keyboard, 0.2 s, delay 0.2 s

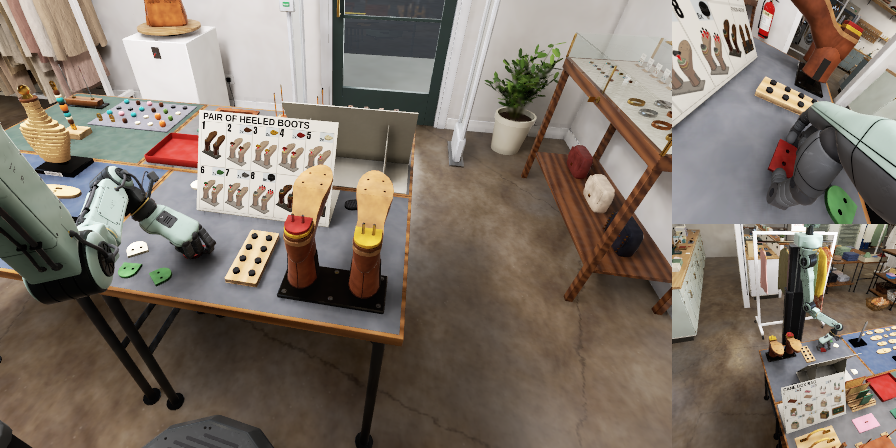R -381 708 718, 6 98 17, 94 0 -34, 30, tips 21 22 132, 21 90 133, 8 53 81, -13 50 72. Base. Camera 714, 0 65 76, 100 -1 0

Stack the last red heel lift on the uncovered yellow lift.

> d10 r26 s6 q2 x15 thumb 1 1 0 index 1 0 0 middle 0 0 -1 ring 0 1 -1
